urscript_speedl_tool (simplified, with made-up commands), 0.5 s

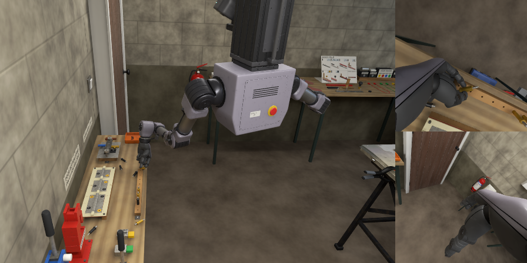R 387 676 1807, 0 100 0, -47 0 89, 96, tips 15 -12 123, 26 105 124, 5 106 125, -16 106 122, -40 102 103. L -255 992 1438, -23 51 -83, -20 -86 -48, 1, tips 15 -36 123, 21 -58 124, 5 -45 63, -12 -43 55, -28 -40 51. Base. Camera 1892, 3 46 89, 100 -5 0

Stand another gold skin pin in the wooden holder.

right: speedl(in_tool([0.000, 0.000, 0.000, 0.00, 0.00, 0.00]), a=5)
right: rq_move(0)
right: set_thumb([0.000, 0.000, 0.000])
right: set_index([0.000, 0.000, 0.000])
right: set_middle([0.000, 0.000, 0.000])
right: set_ring([0.000, 0.000, 0.000])
right: set_little([0.000, 0.000, 0.000])
left: speedl(in_tool([0.032, 0.056, 0.063, -0.52, -0.11, -1.12]), a=5)
left: rq_move(254)
left: set_thumb([0.000, 0.000, 0.000])
left: set_index([0.000, 0.000, 0.000])
left: set_middle([0.000, 0.000, 0.000])
left: set_ring([0.000, 0.000, 0.000])
left: set_little([0.000, 0.000, 0.000])
set_base([0.000, 0.000, 0.000])
